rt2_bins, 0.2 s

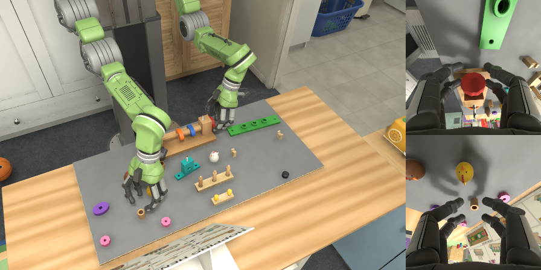R 651 -190 68, 19 -26 -95, 79 62 -1, 33, tips 18 -25 146, 18 24 146, -18 24 146, -18 -25 147. L 451 143 52, 5 -32 -95, 100 -3 7, 36, tips 18 26 147, 18 -26 146, -18 -30 147, -18 30 147. Base. Camera 1131 -249 869, -59 30 -75, 43 90 2

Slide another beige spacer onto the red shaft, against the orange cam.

0 130 126 117 127 127 129 188 128 128 128 128 128 128 128 128 128 128 128 128 128 128 128 128 128 128 182 128 128 128 128 128 128 128 128 128 128 128 128 128 128 128
